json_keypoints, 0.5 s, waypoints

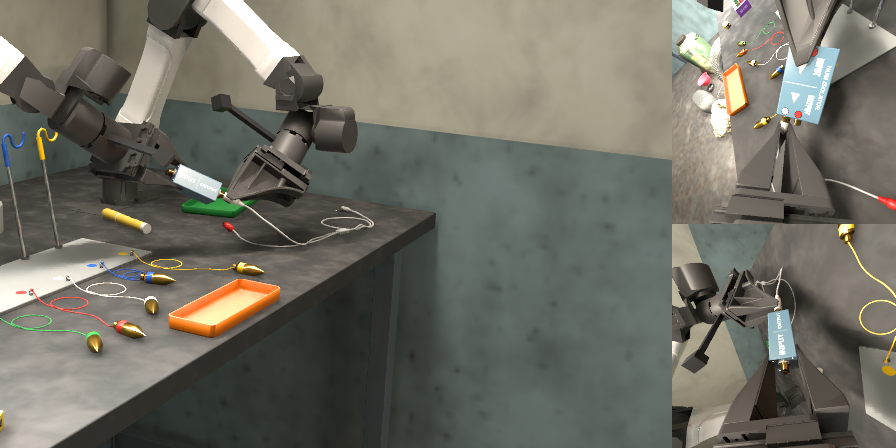R 332 78 122, 23 81 -54, -5 -54 -84, 30. L 389 131 93, 0 -79 -61, -71 43 -56, 10. Camera 1088 -1066 413, -39 89 -25, 91 41 6
{"right": {"points": [304.3, -19.3, 186.7, 332.8, 91.5, 142.8, 330.2, 64.5, 101.1]}, "left": {"points": [388.5, 226.1, 166.9, 378.1, 137.9, 84.8, 399.1, 125.0, 101.4]}}

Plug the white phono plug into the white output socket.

{"right": {"points": [303.8, -19.8, 185.5, 332.0, 88.2, 137.2, 329.9, 66.6, 104.0]}, "left": {"points": [388.5, 226.1, 166.9, 372.8, 141.1, 80.7, 404.4, 121.8, 105.5]}}
